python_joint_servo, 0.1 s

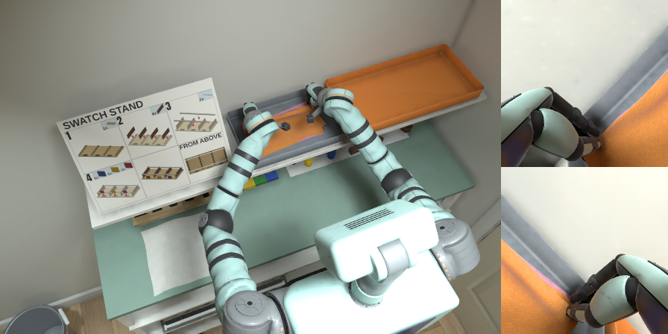R joints 51 20 -11 88 42 -97 53, 636 -181 397, 27 0 -96, 96 0 27, 0, tips 14 28 105, 18 41 105, 4 40 106. L joints 66 13 -34 75 40 -97 76, 636 21 397, 27 1 -96, -96 -1 -27, 0, tips 13 -29 104, 18 -39 105, 4 -39 104. Torso joints 393. Base. Camera -153 259 1449, 51 -15 -85, -34 -94 -4
right.servo_j([0.885, 0.353, -0.192, 1.533, 0.728, -1.700, 0.929])
right.gripper.move(0.000)
right.move_thumb(0.014, 0.028, 0.105)
right.move_index(0.018, 0.041, 0.105)
right.move_middle(0.004, 0.040, 0.106)
left.servo_j([1.146, 0.229, -0.592, 1.303, 0.701, -1.689, 1.331])
left.gripper.move(0.000)
left.move_thumb(0.013, -0.029, 0.104)
left.move_index(0.018, -0.039, 0.105)
left.move_middle(0.004, -0.039, 0.104)
torso.move(0.393)
base.move(0.000, 0.000, 0.000)

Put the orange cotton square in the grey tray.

right.servo_j([0.903, 0.354, -0.204, 1.463, 0.713, -1.641, 0.902])
right.move_thumb(0.014, 0.043, 0.100)
right.move_index(0.017, 0.034, 0.102)
right.move_middle(0.004, 0.034, 0.103)
left.servo_j([1.164, 0.221, -0.603, 1.229, 0.689, -1.625, 1.302])
left.move_thumb(0.014, -0.041, 0.101)
left.move_index(0.017, -0.032, 0.102)
left.move_middle(0.003, -0.037, 0.103)
